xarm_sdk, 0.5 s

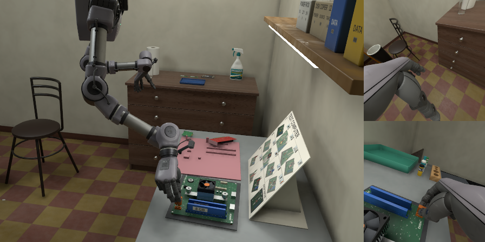R 309 -677 62, 28 -18 -94, -36 -93 7, 3, tips 15 38 125, 21 56 125, 5 56 124, -12 43 56, -28 40 51. L 219 359 139, 39 3 -92, 69 -67 27, 96, tips 15 12 123, 26 -105 124, 5 -106 125, -16 -106 122, -40 -102 103. Base. Camera 193 -1576 713, 12 92 -38, 99 -11 4
right.set_servo_cartesian([309.5, -677.1, 61.8, 175.6, -18.9, -19.9])
right.set_gripper_position(24)
right.move_thumb(14.8, 38.4, 124.5)
right.move_index(21.2, 55.9, 124.6)
right.move_middle(5.0, 56.4, 124.2)
right.move_ring(-11.8, 42.7, 55.5)
right.move_little(-27.7, 39.9, 50.8)
left.set_servo_cartesian([218.7, 359.1, 139.1, 163.7, -16.0, 50.6])
left.set_gripper_position(850)
left.move_thumb(15.0, 12.0, 123.1)
left.move_index(25.9, -105.4, 124.4)
left.move_middle(5.0, -106.2, 125.3)
left.move_ring(-16.1, -106.4, 121.7)
left.move_little(-39.7, -102.0, 103.2)
base.move(0.0, 0.0, 0.0)

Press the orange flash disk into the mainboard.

right.set_servo_cartesian([308.7, -677.4, 55.5, 175.6, -18.9, -19.9])
right.set_gripper_position(0)
right.move_thumb(17.7, 58.0, 116.9)
right.move_index(20.3, 46.1, 120.9)
right.move_middle(5.0, 47.9, 120.5)
right.move_ring(-11.5, 41.9, 56.1)
right.move_little(-27.2, 39.1, 51.4)
base.move(0.0, 0.1, 0.0)
